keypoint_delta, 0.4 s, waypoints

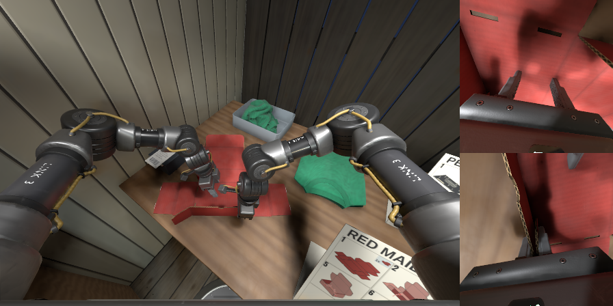R 40 638 274, -13 99 1, 1 -1 100, 10. L -61 647 389, 26 97 -1, 3 0 100, 59. Base. Head 0 48. Camera 664, 0 74 67, 100 0 0

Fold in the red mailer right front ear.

R500498502499499462499499536 L500509499501500505500500496 B500500500
